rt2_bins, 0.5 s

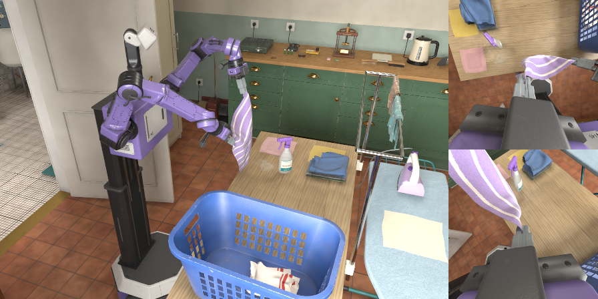R 499 12 1167, 34 58 -74, 88 -48 3, 2. L 487 222 1326, 29 -8 -95, -34 -94 -3, 2. Base. Camera 962 -1373 2032, -29 80 -53, 94 33 -1

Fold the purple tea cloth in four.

0 110 111 148 98 148 153 255 112 141 110 129 143 62 255 128 128 128
